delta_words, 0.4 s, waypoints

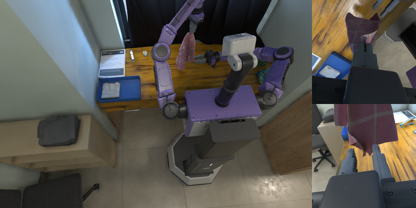R 240 977 864, -99 11 -8, -8 1 100, 30. L 185 742 887, 0 100 0, 54 0 -84, 2. Base. Camera 1179, -4 88 47, 100 4 0

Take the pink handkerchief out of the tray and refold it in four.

R left 19 up 1 near 1 tipaway 0 L right 0 tipaway 0 close 2 B500500500
